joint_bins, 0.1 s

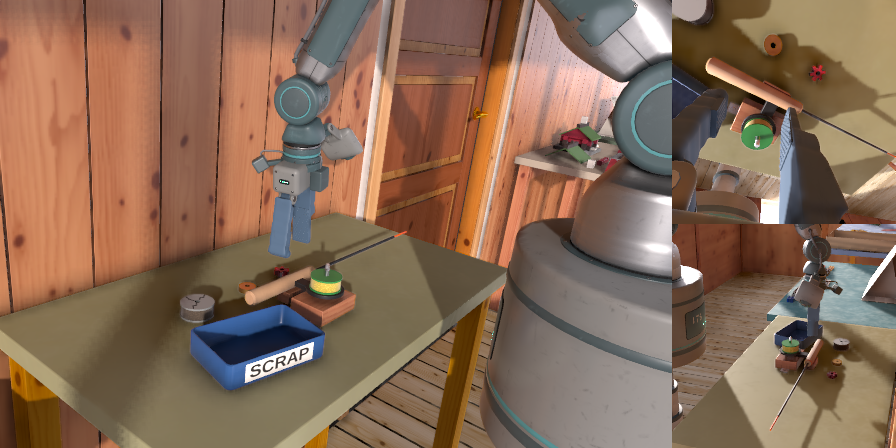R joints -3 44 110 -18 26 -171, 546 -4 119, 2 -14 -99, 18 -97 14, 66. Torso joints 318. Camera 1 755 466, 50 -80 -32, -82 -56 11

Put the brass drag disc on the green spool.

126 135 113 132 137 130 111 128
